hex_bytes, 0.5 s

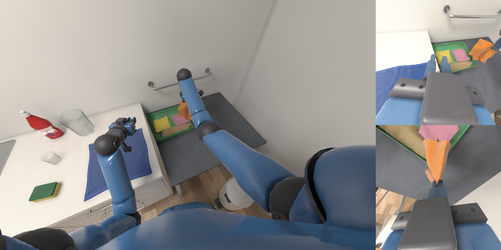R 16 571 607, 16 98 8, 28 -12 95, 3. L -286 488 409, -3 47 88, 100 0 3, 16. Base. Head -10 52. Camera 1596, 0 79 61, 100 0 0

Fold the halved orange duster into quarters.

7CE8237F97407533FFF43800800800800800800D4B800800800800800
